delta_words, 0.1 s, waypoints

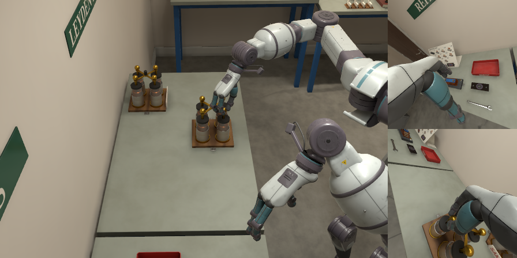R 121 1059 1368, 0 100 0, -78 0 -62, 15, tips 22 40 152, 29 74 154, 5 76 154. L 193 842 637, 0 100 0, 79 0 62, 119, tips 22 14 152, 30 -130 154, 6 -130 154. Base. Camera 1243, -1 65 76, 100 1 0

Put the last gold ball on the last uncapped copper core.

R down 1 tipaway 0 close 14t500503499i500498500m500498499 L right 0 tipaway 0 B500501500
